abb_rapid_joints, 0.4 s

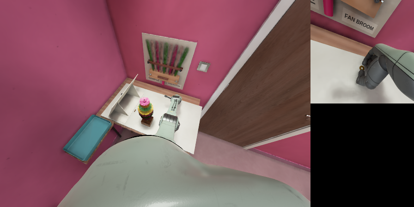R joints 33 38 30 -7 -31 27, 696 -375 12, 14 11 -98, 62 -78 0, 10, tips 22 36 129, 23 77 131, 8 52 90, -14 49 79. Torso joints 773. Base. Head -14 55. Camera 100 -17 942, 56 -14 -82, -24 -97 0
MoveAbsJ [32.6,38.4,30.5,-7.0,-31.1,27.0], vmax, fine, tool0;
g_MoveTo 9.6;
Set_thumb [21.8,35.8,128.5];
Set_index [23.4,76.7,130.6];
Set_middle [7.7,52.5,89.5];
Set_ring [-13.6,48.6,79.4];
Set_torso [773.0];
Set_base [0.0,0.0,0.0];
Set_head [-14.0,55.1];

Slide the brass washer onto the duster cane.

MoveAbsJ [32.6,38.3,30.6,-7.1,-31.1,27.0], vmax, fine, tool0;
g_MoveTo 7.2;
Set_thumb [22.8,35.8,127.5];
Set_index [24.3,71.9,129.3];
Set_middle [7.7,52.5,84.5];
Set_ring [-13.6,48.6,75.4];
Set_head [-14.1,55.0];
